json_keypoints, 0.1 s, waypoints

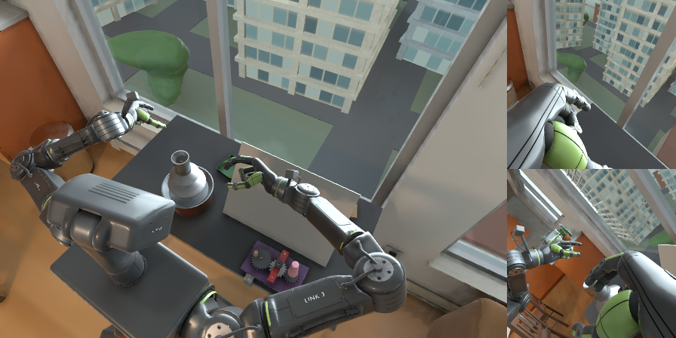R 378 23 350, -63 76 -16, 77 64 4, 50, tips 15 14 124, 24 80 125, 6 79 125, -10 40 66, -21 39 60. L 446 371 332, 65 -28 -71, -41 -91 0, 57, tips 15 2 124, 15 -96 125, 6 -43 74, -10 -41 66, -21 -39 60. Base. Camera -33 -321 1111, 50 32 -81, 55 -84 1
{"right": {"points": [453.5, -68.8, 370.1, 351.3, 0.2, 349.0, 405.5, 45.2, 351.7], "thumb": [15.2, 14.2, 124.4], "index": [24.0, 79.8, 125.5], "middle": [6.3, 79.5, 125.1], "ring": [-9.7, 40.5, 66.1], "little": [-21.1, 39.4, 59.7]}, "left": {"points": [368.5, 404.7, 416.4, 430.7, 335.4, 331.5, 461.8, 405.6, 331.8], "thumb": [15.0, 2.1, 124.4], "index": [14.9, -95.9, 125.4], "middle": [6.5, -43.5, 74.1], "ring": [-9.7, -40.6, 65.6], "little": [-21.0, -38.8, 59.6]}, "base": [0.0, 0.0, 0.000]}

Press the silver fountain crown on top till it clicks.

{"done": true}
